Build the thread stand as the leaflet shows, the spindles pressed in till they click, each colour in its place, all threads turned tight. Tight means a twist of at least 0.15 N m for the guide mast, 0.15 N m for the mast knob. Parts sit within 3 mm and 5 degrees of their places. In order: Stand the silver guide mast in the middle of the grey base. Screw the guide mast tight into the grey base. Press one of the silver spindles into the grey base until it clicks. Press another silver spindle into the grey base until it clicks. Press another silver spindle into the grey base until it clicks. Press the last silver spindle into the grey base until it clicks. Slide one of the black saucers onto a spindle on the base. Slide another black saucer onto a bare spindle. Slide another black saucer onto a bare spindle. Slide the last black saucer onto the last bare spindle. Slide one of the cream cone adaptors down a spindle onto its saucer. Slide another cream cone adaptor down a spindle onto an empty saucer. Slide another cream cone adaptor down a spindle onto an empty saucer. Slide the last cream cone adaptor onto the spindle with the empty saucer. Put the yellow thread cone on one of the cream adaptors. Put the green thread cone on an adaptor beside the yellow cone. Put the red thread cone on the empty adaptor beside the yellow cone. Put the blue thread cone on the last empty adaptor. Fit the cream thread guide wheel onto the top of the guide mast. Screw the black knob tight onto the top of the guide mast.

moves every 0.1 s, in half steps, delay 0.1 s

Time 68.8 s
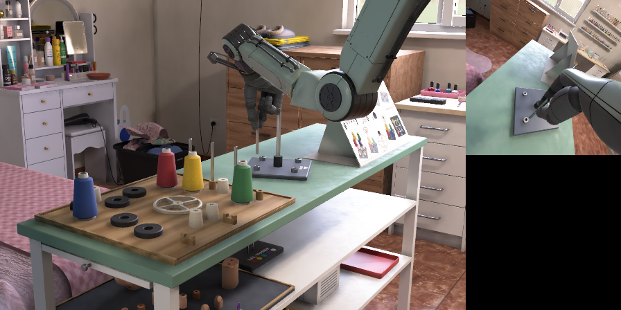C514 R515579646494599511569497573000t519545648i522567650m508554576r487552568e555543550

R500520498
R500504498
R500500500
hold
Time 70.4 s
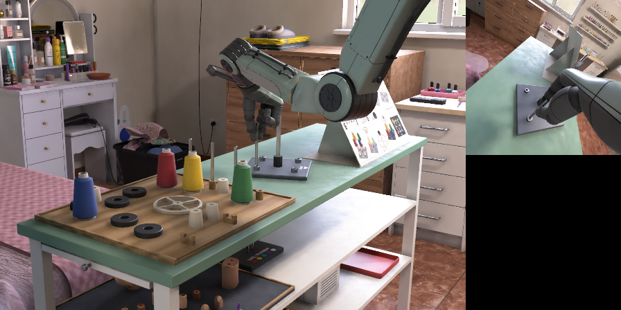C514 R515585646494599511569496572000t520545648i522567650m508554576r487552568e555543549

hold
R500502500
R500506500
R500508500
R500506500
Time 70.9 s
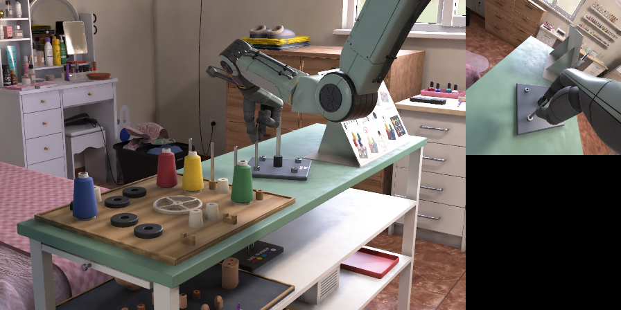C514 R515586646494599511569496572000t520545648i522567650m508554576r487552568e555543549

hold
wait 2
R502502500t503516494i503484494
R502504500t503517494i503483494
R502506500
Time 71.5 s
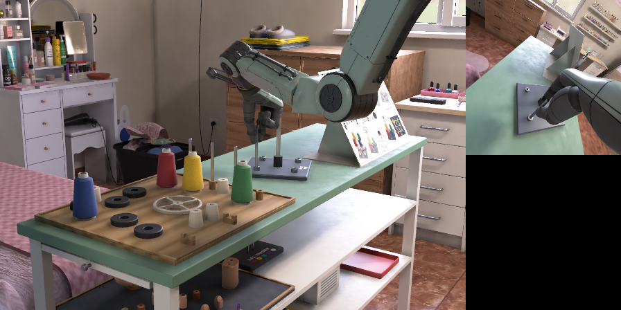C514 R515587646494599511569496572000t520546648i522567650m508554576r487552568e555543549

R502504500
R504504500
R502504500
R502508500
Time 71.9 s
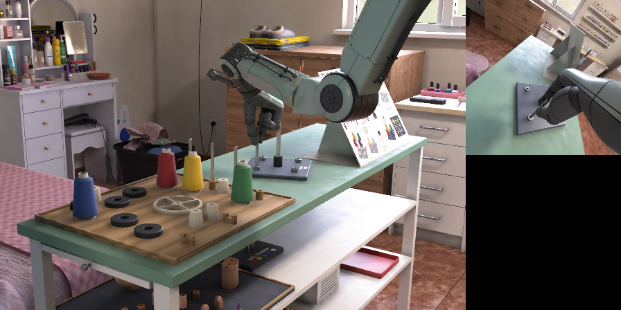C514 R516588646494599511569496572000t520546648i522566650m508554576r487552568e556544549

R502512498
R502516498
R500518498
R500522498
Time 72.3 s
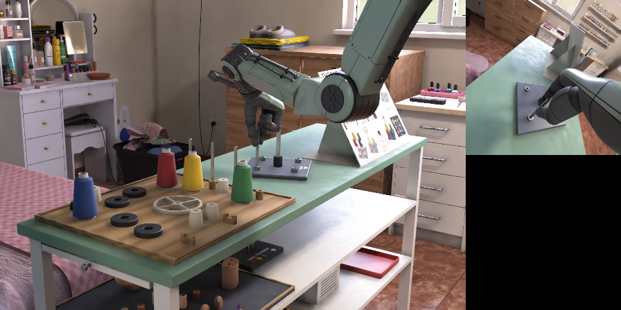C514 R516588646493599512569496572000t520546648i522567650m508554576r487552568e556544549

R502524496
hold
R502520498
hold
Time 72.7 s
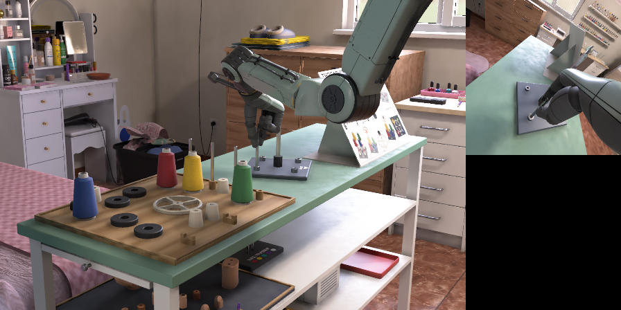C514 R516589646493599512569496572000t520546648i522566650m508554576r487552568e556544548

hold
R502512498
R502506500
R500500500
R500496502
R502496502
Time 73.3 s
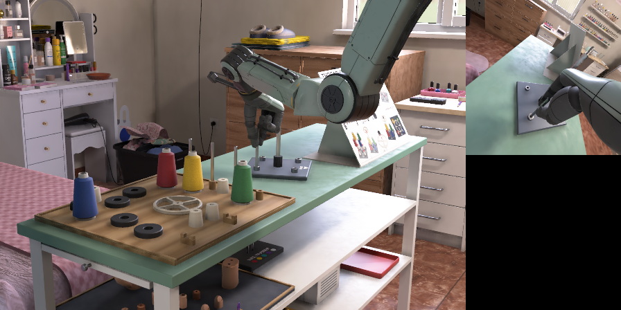C514 R515589646494599511569496572000t520546648i522566650m508554576r487552568e556544549

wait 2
R502500502t502513496i502488495
R502502502t501504499i501496499
Rt500499500i500501500
hold
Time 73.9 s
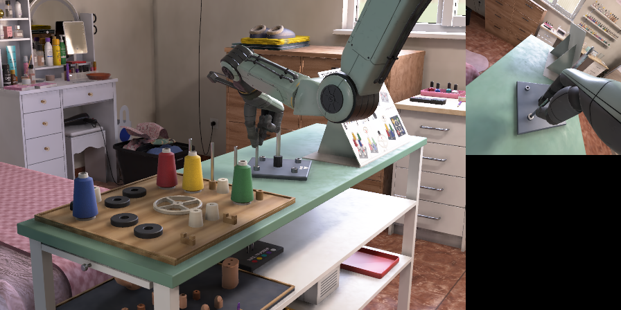C514 R516589646494599511569496572000t520544649i522566650m508554576r487552568e556544549

Ri500501500
R500502500t500500499i499501500
Rt500498500i499503500
R500500500t500494500i499508500m500499503r500499503
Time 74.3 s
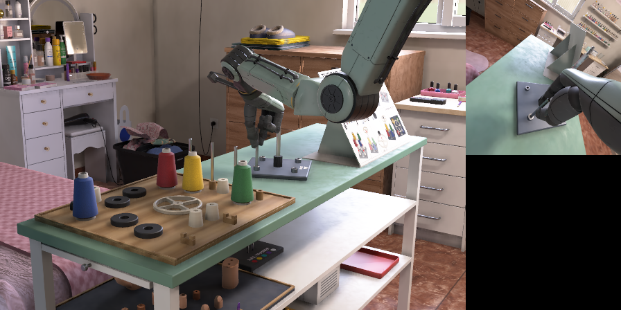C514 R516589646494599511569496572000t520542648i522568650m508554576r487552568e556544549

Rt500490500i499509500m500500505r500497507
Rt500493500m500497507r500497508
Rt500498500i499504500m500499508r500498507
R500496498m500501505r500500505
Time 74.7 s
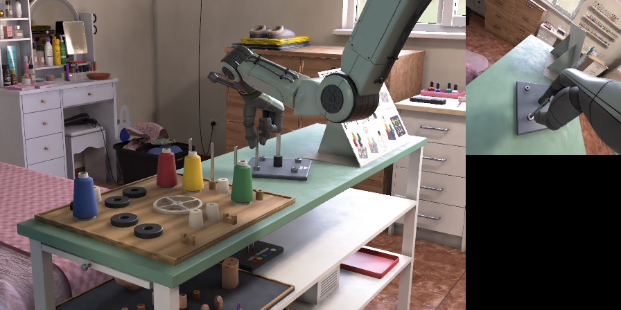C514 R516589646494599511569496572011t520534648i521577650m508551583r487548576e556544549

R508476492m500502504
R516454482500496498500m500500503r500500502
R518446470498484496500m500500503
R515450462494474494500
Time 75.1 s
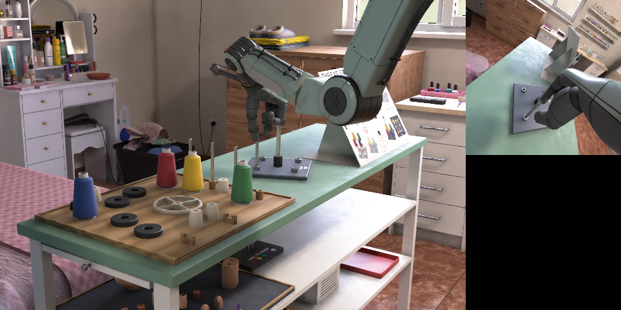C514 R519579641495599510563495578011t520535649i520578650m508552588r487548579e559546545

R510460464494468496500
R502472472494464498500m500500501
R496480478492464498500
R494486480492464498500
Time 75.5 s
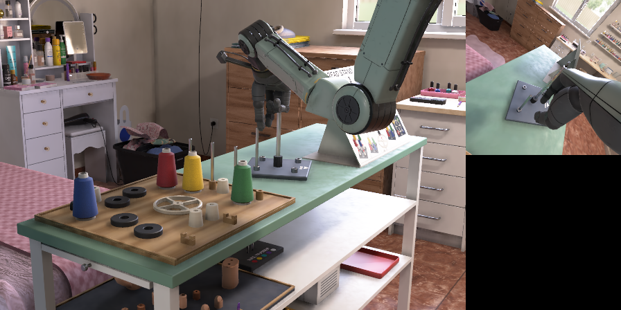C514 R519573634495600504539499592011t520535649i520578650m508552589r487548579e563548541

R492490482494464498500
R490492482494464500500
R490492484496464502500
R490494486496464502500
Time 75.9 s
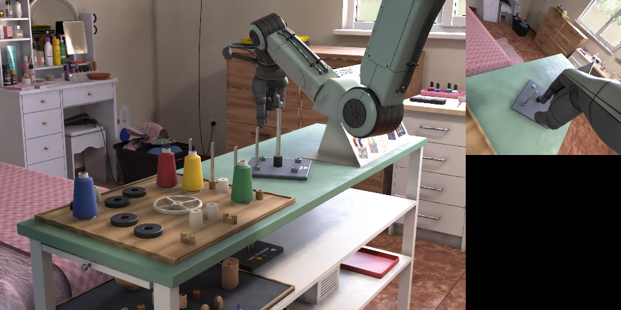C514 R517571631495600499515502599011t520535649i520578650m508552589r487548579e567550538

R488496484496464500500
R488498484496464500500
R488498484496464502500
R486498484496464502500
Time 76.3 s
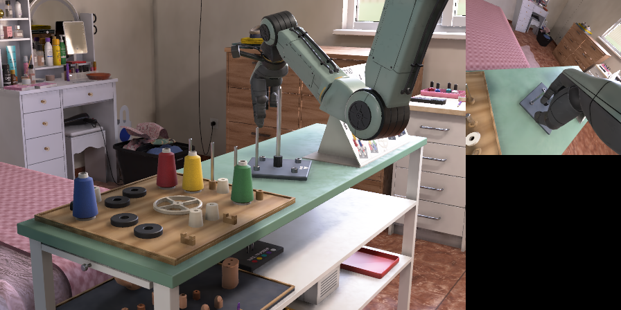C514 R514570626496600494483505598011t520535649i520578650m508552589r487548579e569550537

R488498484498464502500
R488500484498464502500
R486500484498464502500
R488500482498464504500
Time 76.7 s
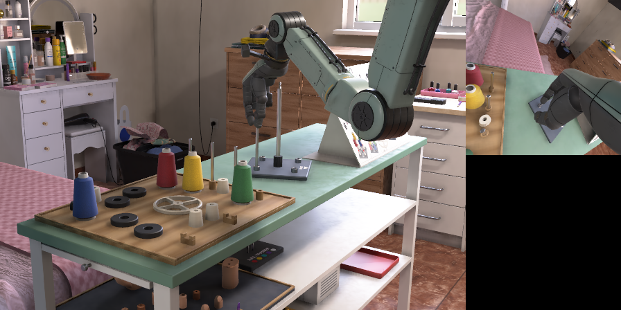C514 R511570623497600492459506591011t520535649i520578650m508552589r487548579e570550537

R488502482498464504500
R488502482500464504500
R488502480500464504500
R488504478498464504500
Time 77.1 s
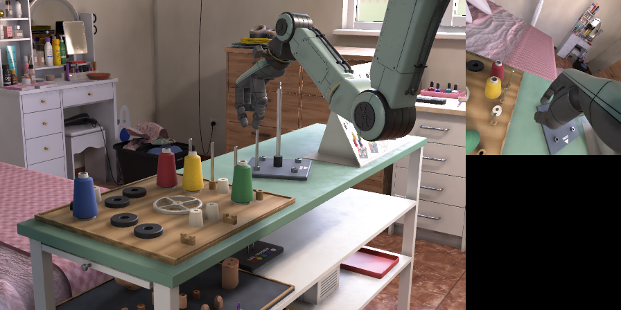C514 R508571619497600491435504576011t520535649i520578650m508552589r487548579e572551537

R488506478498464504500
R488506478500464504500
R488510476500464504500
R488512474500464506500
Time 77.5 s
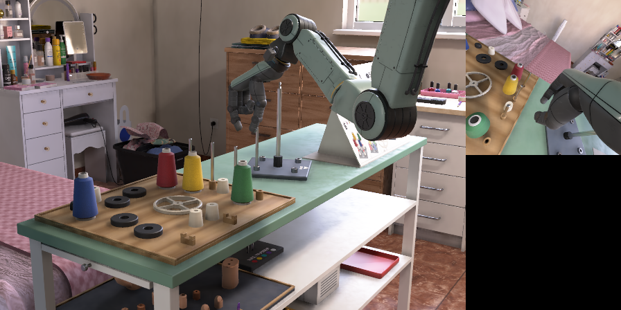C514 R505573613497599491414502552011t520535649i520578650m508552589r487548579e572550538

R488518470498466506500
R488526466498468504500
R490528468498478502500
R492526476498490502500
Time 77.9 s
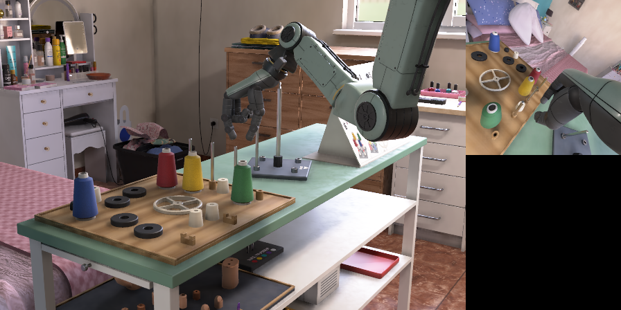C514 R503577607496599489406500534011t520535649i520578650m508552589r487548579e573551536

R496516486
R498504496
hold
hold
R500516486
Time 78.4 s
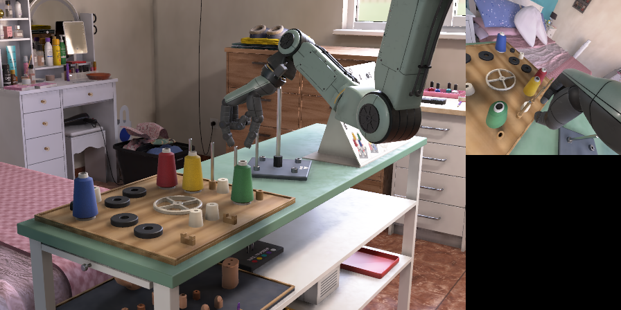C514 R502580605496599489406500533011t520535649i520578650m508552589r487548579e573551535

R498530474
R496534470
R494530476
R494526480
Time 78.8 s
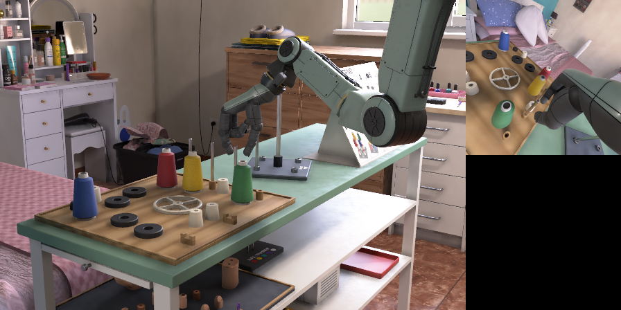C514 R502586600496599488406500533011t520535649i520578650m508552589r487548579e576552529

R494518486
R498510492
hold
hold
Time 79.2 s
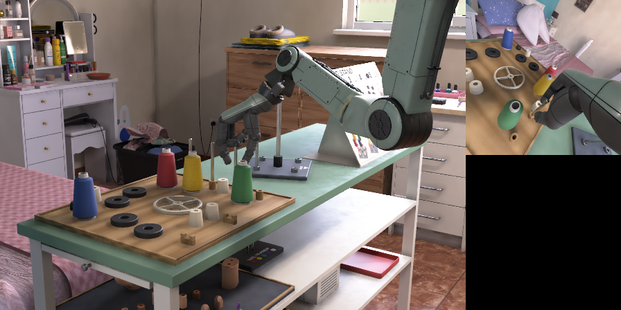C514 R501589597496599489406500533011t520535649i520578650m508552589r487548579e577553527

hold
R500502502t500501500i500498500
R500504502t500504500i501495500
Rt500504500
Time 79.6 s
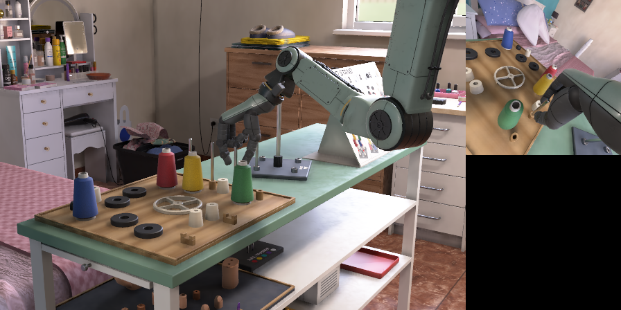C514 R501589598496599488406500533009t520536649i521576650m508552589r487548579e577553527

Rt500504500i501495500
Rt499504500i500495500
Ri500495500
Rt500504500i501495500
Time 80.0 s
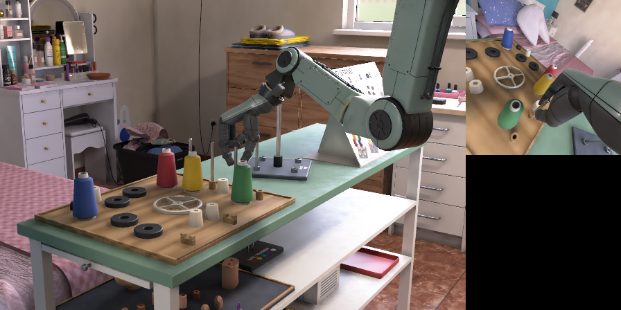C514 R501589598496599489406500533001t519541649i521570650m508553589r487548579e577553527

Rt500504500i500495500
Rt500504500i500495500
Rt500501499i500497499
Rt501506498i501493497m500500498r500500498
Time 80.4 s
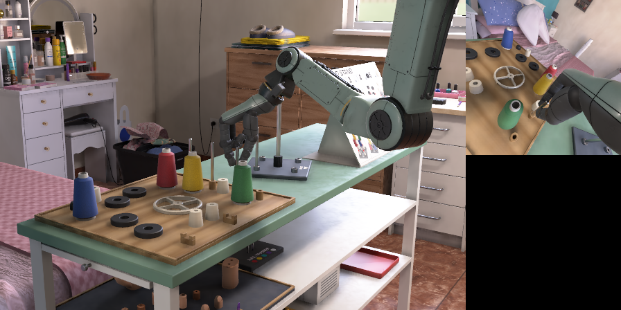C514 R501589598496599489406500533000t519543649i522567651m508553589r487548579e577553527

Rt501512496i502488495m500499496r500500496
Rt502514495i502487495
Rt502514495m500500496r500500496
R500496500m500500496r500500497
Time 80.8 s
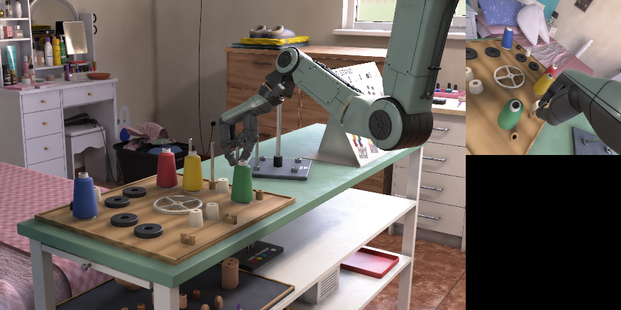C514 R501590598496599489406500533000t519544648i522565650m508552585r487548575e577553527

R500480500t502513496m500500496r500500497
R500460502m500500496r500501497
R500448512
R498444528500500500500m500500496r500501497
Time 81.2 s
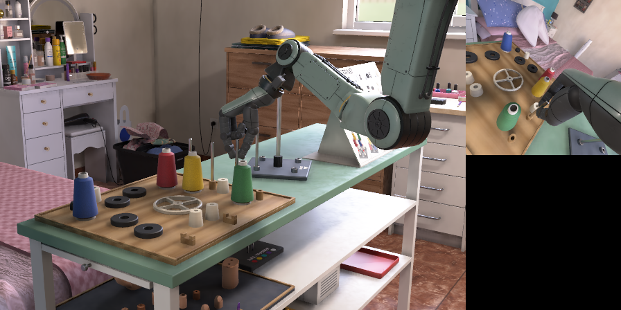C514 R501582599495599489406499533000t519544648i522565650m508552580r487549571e575552530

R499452556500500502500
R501462582500498502500m500501497r500501497
R501472598
R501480602
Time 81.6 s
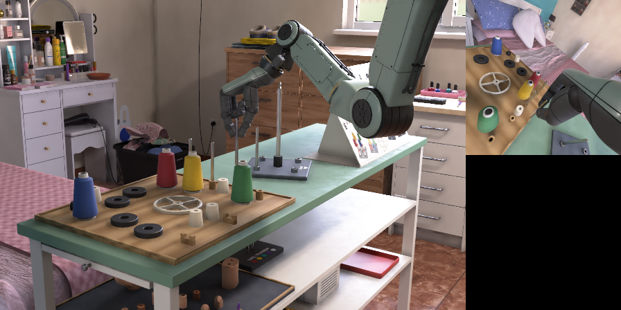C514 R501573618494599489405498532000t519544648i522565650m508553577r487550568e570548545

R503484604500500502500m500501499r500502499
R507486604
R509490604
R511492604
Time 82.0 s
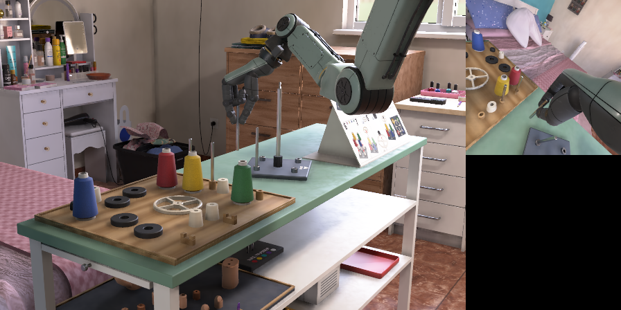C514 R502570642494599488405498532000t519544648i522565650m508554576r487552567e565539564

R515496602
R521500602
R531504594
R541508585
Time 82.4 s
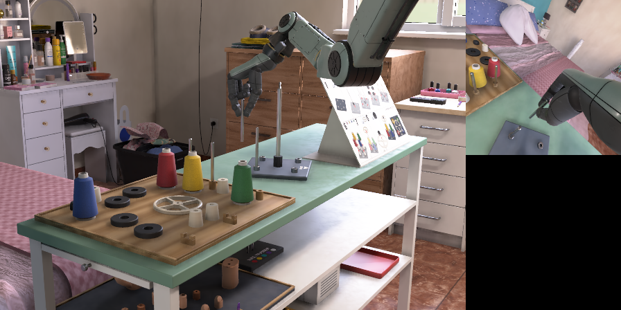C514 R507570661494599488405498532000t519544648i522565650m508554576r487552567e565526582

R551516565504502502500
R557524543
R550534523
R538538511504502500500
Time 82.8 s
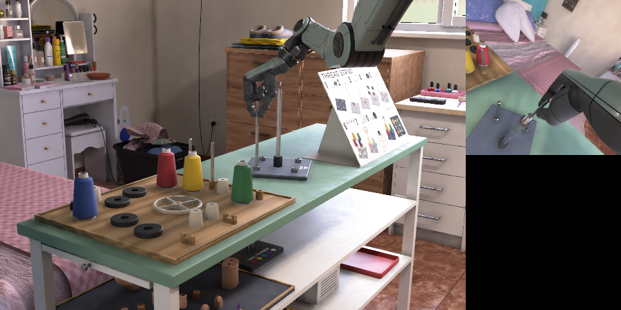C514 R518576672492599489405496532000t519544648i522565650m508554576r487552567e570520589

R520538504
R506534500
R500520500
hold
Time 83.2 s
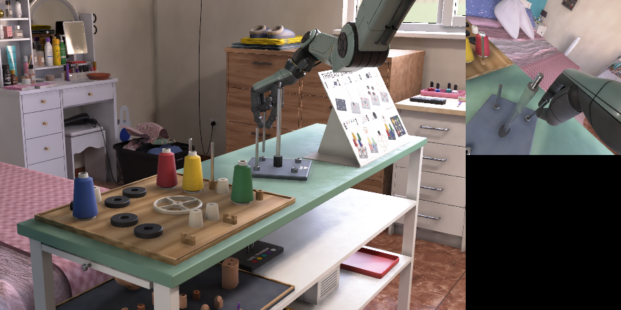C514 R521583673492599490406496533000t519544648i522565650m508554576r487552567e571521589

hold
hold
R498502498
R496504496
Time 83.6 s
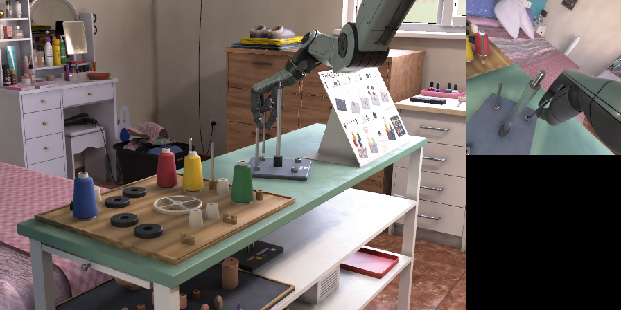C514 R521583673493599490406496533000t519544648i522565650m508554576r487552567e571521589

R496504496
R498504498
R500504498
R500504498
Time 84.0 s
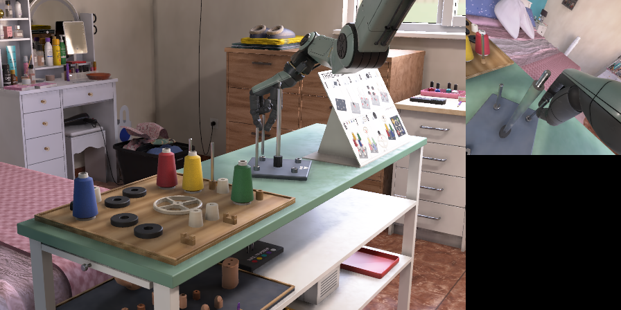C514 R520584672493599490406496533000t519544648i522565650m508554576r487552567e571521588

R500504500
hold
hold
Rt503513496
hold
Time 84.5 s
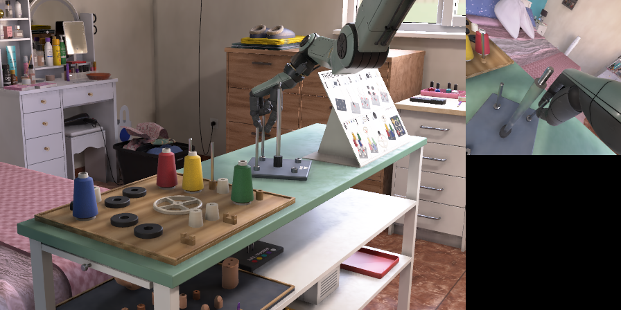C514 R520584672493599490406496533000t519544648i522565650m508554576r487552567e571521588

R500502500
R500506500
R500508500
R500506500
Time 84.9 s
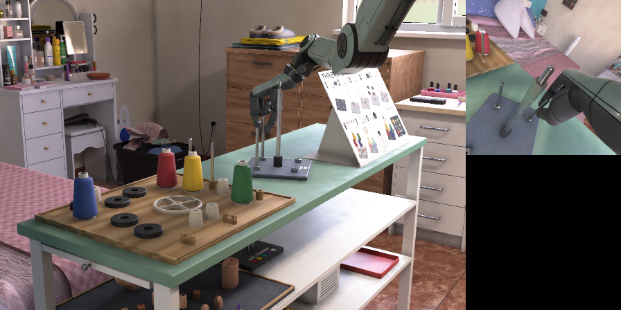C514 R520586672493599490406496533000t519544648i522565650m508554576r487552567e571521589

R500504500
hold
hold
hold
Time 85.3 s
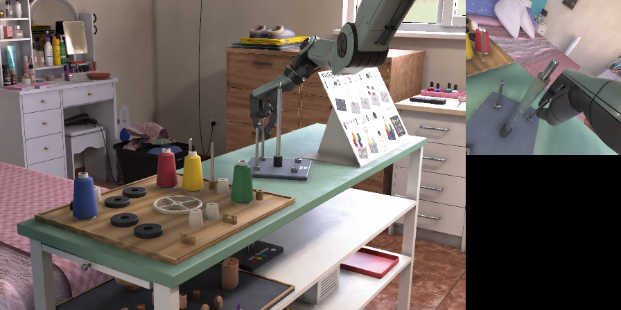C514 R520586672493599490406496533000t519544648i522565650m508554576r487552567e571521589

R500500500t504516495i503485494
R500502500i503484494
R500504500
R500504500
R498504500
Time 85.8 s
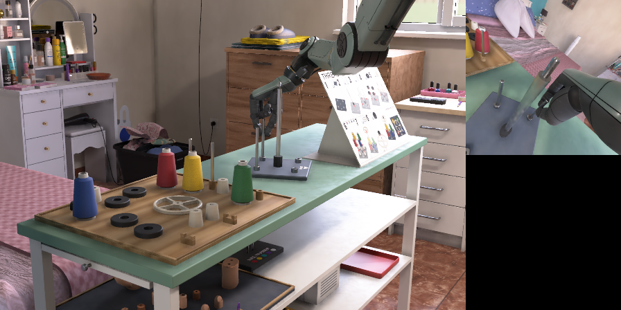C514 R520587672493599490406496533000t520545648i523565650m508554576r487552567e571520589

R498504500
R500506498
R502510498
R502512498
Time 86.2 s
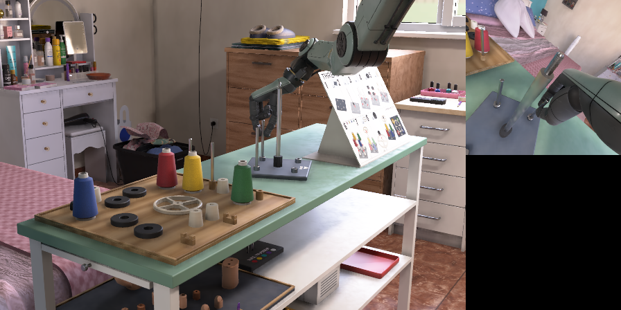C514 R520588672492599490406496533000t520545648i523565650m508554576r487552567e570520589

R500516498
R500520498
R500522496
hold
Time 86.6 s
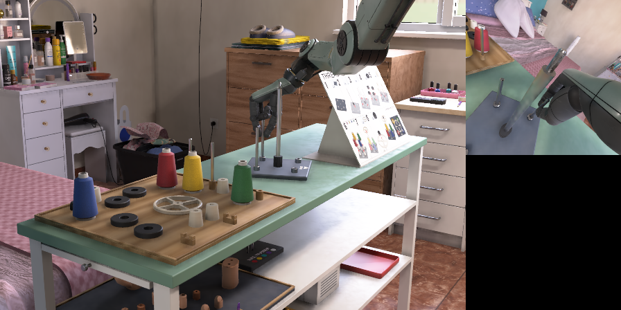C514 R520589672492599491406495533000t520545648i523565650m508554576r487552567e570520590

hold
R502512496
R500506496
R500500498
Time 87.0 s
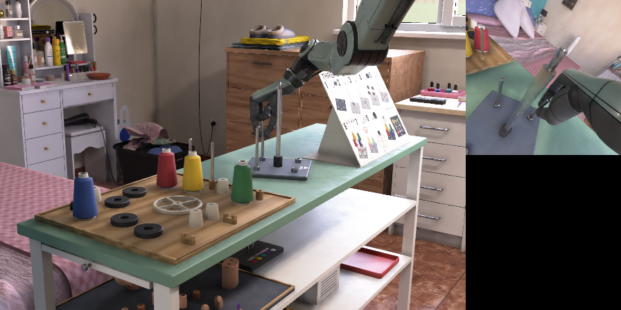C514 R520588672492599490406496533000t520545648i523565650m508554576r487552567e570520589

R500496498
R500494498
hold
hold
R500498498t503512496i502487495
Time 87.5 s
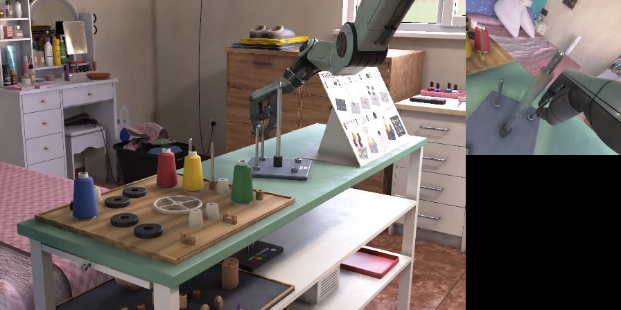C514 R520588672493599490406496533000t520545648i523566650m508554576r487552567e570520589

R500500498t501504499i501496499
R500500498t500499500i500501500
hold
Rt500499500
Ri500501500
Rt501497500i500503500
Rt501493500i499509499m500499503r500498504
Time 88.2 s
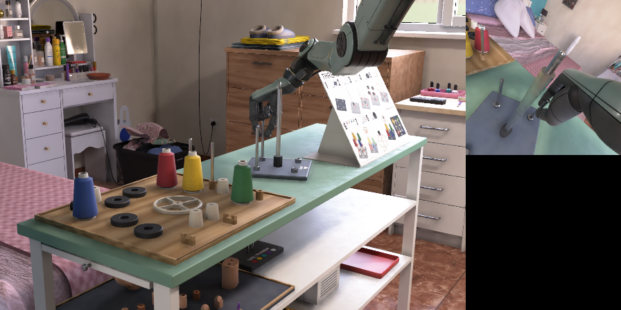C514 R520588672493599490406496533000t519542648i523568650m508554576r487552567e570520589

Rt500491500i498509499m500497505r500497507
Rt499494500i498507500m500499509r500497508
R502496502t500498500m500500507r500499507
R504476510m500500505r500500505
